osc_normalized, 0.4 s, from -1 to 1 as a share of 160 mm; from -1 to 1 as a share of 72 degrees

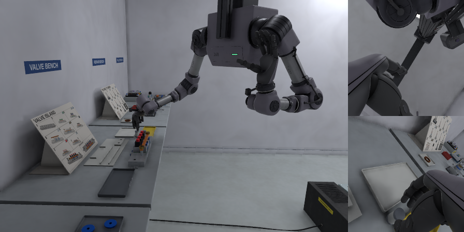R 286 -588 70, 0 1 -100, -12 -99 -1, 33, tips 15 23 125, 23 71 125, 5 70 125, -11 40 66, -27 38 59. L 244 277 573, 76 -17 62, 61 -13 -78, 96, tips 15 12 123, 26 -105 124, 5 -106 125, -16 -106 122, -40 -102 103. Base. Camera 943 874 545, -53 -81 -24, -84 55 1

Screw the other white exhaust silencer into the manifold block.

[0.000, 0.000, -0.100, 0.000, 0.000, 0.000, 0.32, 0.000, 0.000, 0.000, 0.000, 0.000, 0.000, 0.000, 0.000, 0.000, 0.000, 0.000, 0.000, 0.000, 0.000, 0.000, 0.000, 0.000, 0.000, 0.000, 0.000, 0.000, -1.00, 0.000, 0.000, 0.000, 0.000, 0.000, 0.000, 0.000, 0.000, 0.000, 0.000, 0.000, 0.000, 0.000, 0.000, 0.000, 0.000, 0.000, 0.000]
